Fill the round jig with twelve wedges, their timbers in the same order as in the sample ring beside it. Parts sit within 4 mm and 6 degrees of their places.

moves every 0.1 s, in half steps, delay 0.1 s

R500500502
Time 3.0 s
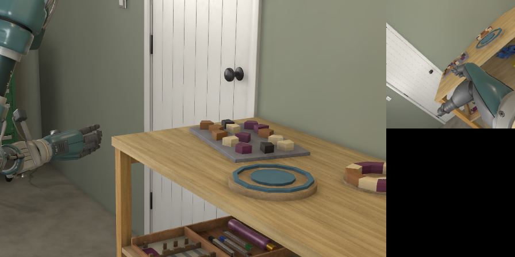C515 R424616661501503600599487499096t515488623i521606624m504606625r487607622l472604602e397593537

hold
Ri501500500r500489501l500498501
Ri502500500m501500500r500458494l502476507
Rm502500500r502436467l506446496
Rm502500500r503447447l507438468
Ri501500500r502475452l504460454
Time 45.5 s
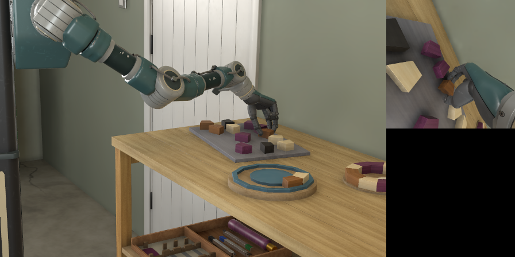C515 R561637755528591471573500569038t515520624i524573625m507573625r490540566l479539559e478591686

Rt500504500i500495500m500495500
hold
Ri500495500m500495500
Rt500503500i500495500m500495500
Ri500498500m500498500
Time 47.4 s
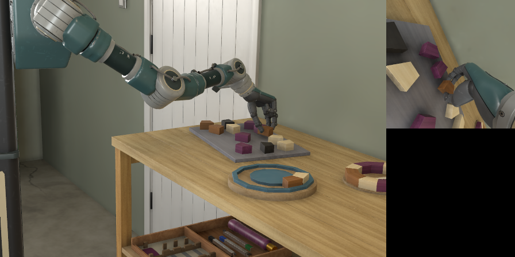C515 R561633755528591471573500569027t515525624i524567625m507567625r490541557l479540552e479591686

R494468442498488502500r499501499l500501499
R491478412497484504500
R491484396497480504500
R490488388498478502500
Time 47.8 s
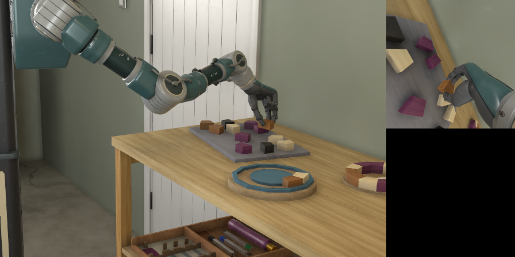C515 R560627745530591471568501573027t515525624i524567625m507567625r490542556l478541551e480593675

R490490388498478502500
R488492387497478504500e492500388
R488494389495478503500
R490496388495480503500
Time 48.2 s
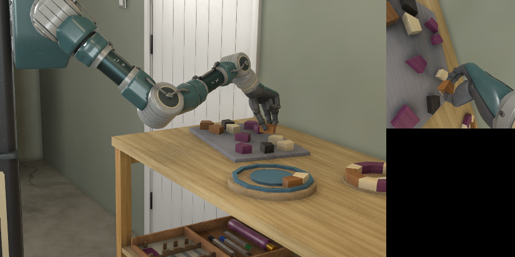C515 R559625722533591475556503583027t515525624i524567625m507567625r490542556l478542551e479596652

R490496390497480504500
R490496388497478504500
R490496388498478502500
R490496388496478501500
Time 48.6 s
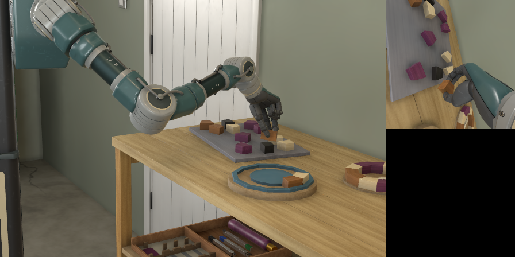C515 R558624700535591478543506590027t515525624i524567625m507567625r490542556l478542551e475594631

R490498390496480501500
R490498390496480501500
R490500388498478502500
R490500388496478501500
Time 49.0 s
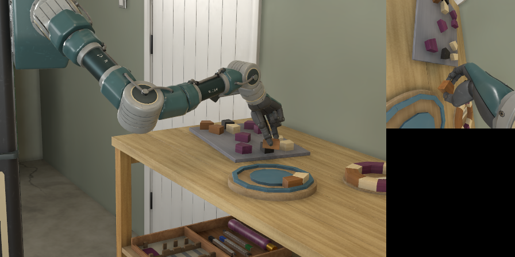C515 R556624677537591480529509595027t515525624i524567625m507567625r490542556l478542551e469588614

R490500388496478501500
R490500390496478501500
R490500390496480501500
R491502394496480501500
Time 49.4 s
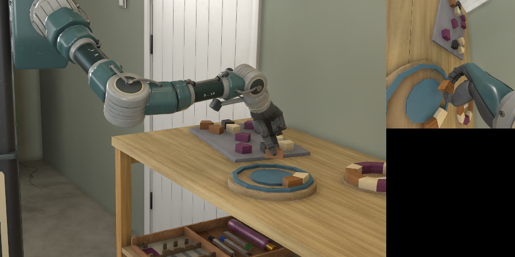C515 R555624654540590484514511598027t515525624i524567625m507567625r490542556l478542551e462581602

R491504402496482501500
R492504421498484502500
R492504437498488500500
R493504456498490500500
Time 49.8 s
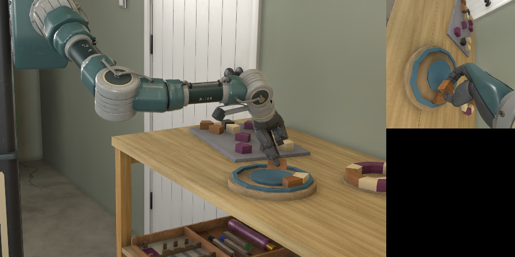C515 R554625635541590487501513599027t515525624i524567625m507567625r490542556l478542551e458577596

R494504468498494500500
R497502483498496500500
R498502489
hold
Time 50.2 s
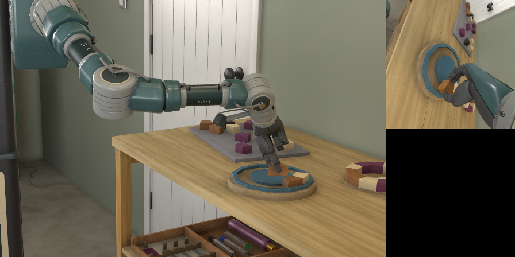C515 R554626627542590489496514599027t515525624i524567625m507567625r490542556l478542551e458576595

hold
R496500501
hold
hold
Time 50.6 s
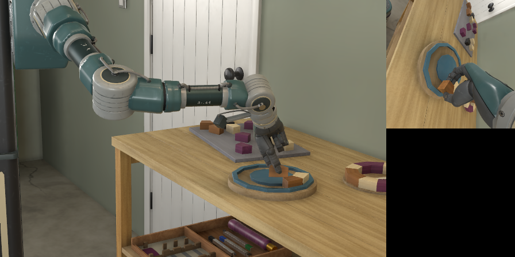C515 R554627627542590489496514599027t515525624i524567625m507567625r490542556l478542551e458576595

hold
R496502499498500498500
R495508497499500496500
R495516497499500496500
R496520499
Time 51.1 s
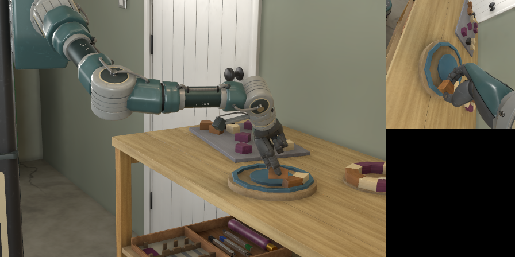C515 R553628626543589488496515599027t515525624i524567625m507567625r490542556l478542551e457576595

R497522505
R498520510
R498516510
R500510510
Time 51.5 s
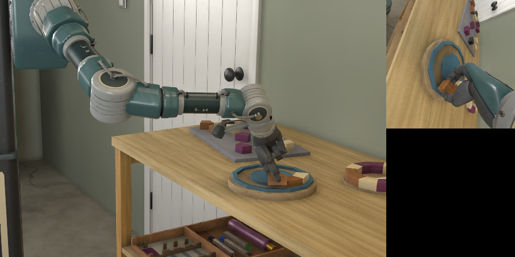C515 R554633627544589488496515599027t515525624i524567625m507567625r490542556l478542551e456578595

R498504510502500498500
R498502512506500499500
R497502505512500500500
R496502499518500500500
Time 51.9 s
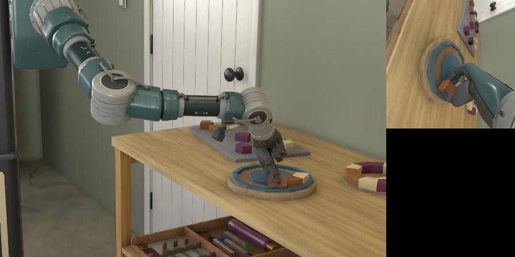C515 R554634629544589490496512599027t515525624i524567625m507567625r490542556l478542551e456579596

R497502495518500500500
R497502495515500499500
R497502495
R496502497502500500500t502515496i499493498m500493497r500501500
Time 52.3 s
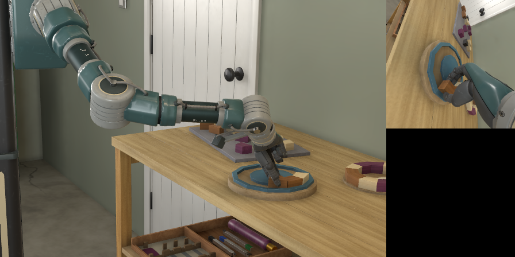C515 R554635628544590501496501600027t515525624i524567625m507567625r490542556l478542551e456581597

Rt500505499i500498500m500497499r500501500
Rt500499500i500501500m500501500r500499500
Rt500499500m500501500r500499500
Rt500498500i500502500m500502500
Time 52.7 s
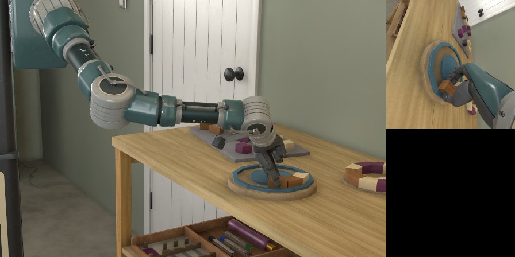C515 R554635628544590501496501600029t515523624i524568625m507568625r490542556l478542551e456581597

Rt500498500i500503500m500502500
Rt500495500i500506500m500506500r500500501l500499501
Rt500496500i500508500r500498503
Rt500498500i500508501r500499506l501498505
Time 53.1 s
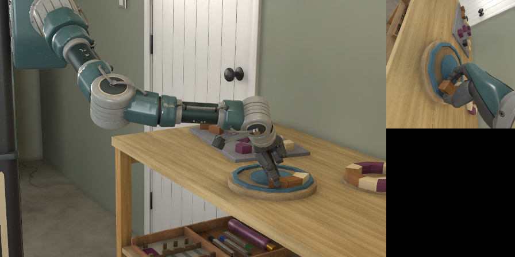C515 R554635627544590501496501600036t515520624i523570625m507572625r490542557l478541551e456581597

Ri501507501r500499504l501499504
Ri501506501r500500503l501498504
Rr500500502l500500504
Rr500500502l500500504
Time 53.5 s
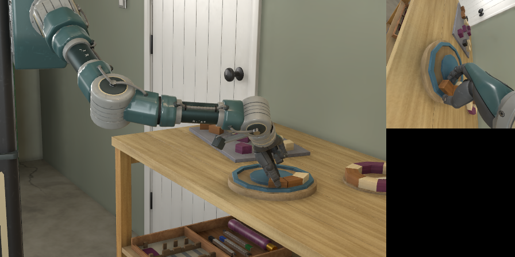C515 R554635627544590501496501600041t515519624i523575625m507575625r490540562l479539556e456581597

Rr500500502
Rr500500502
Rr500500502
R497498504t500499500r500500502
R497490504i501503501
R497478504
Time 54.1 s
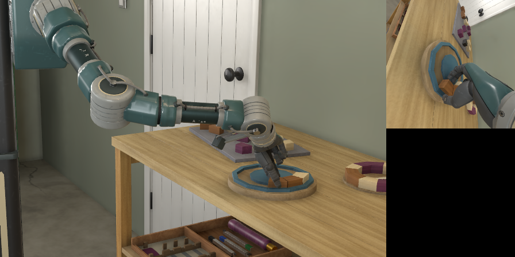C515 R554635627544590501496501600041t515519624i524577625m507575625r490540565l478539559e456581597

R498466502i500499500
R499460514500502500500i500496499
R502456541500504500500i499496499
R507462575500506500500
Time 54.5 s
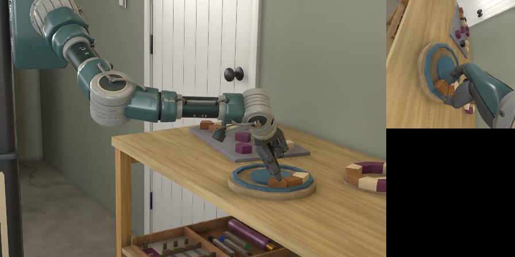C515 R554630628543590501496501600043t515518624i524577626m507575625r490540566l478539559e456579596

R510468602500508500500e523504517
R512478619500510502500e531510529
R514484623500510500500
R514490623502510500500
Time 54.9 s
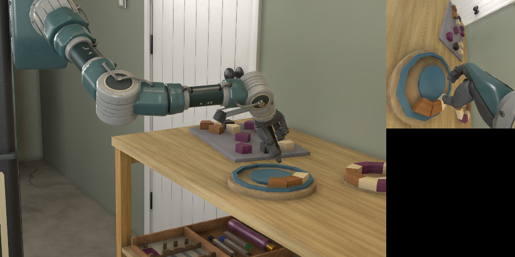C515 R556623646543590498502501600041t515518624i523575625m507575625r490540566l478539559e460580599

R512494623502510500500
R512494623502510500500
R512496623500510500500
R512498623500510500500
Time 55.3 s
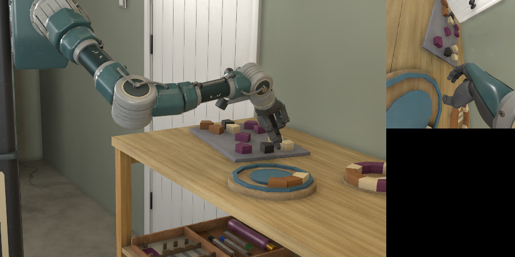C515 R559622671542591496509500600041t515518624i523575625m507575625r490540566l478539559e468585610

R512500623500510500500
R512502621500508500500
R514502621500508500500
R514504621502510500500
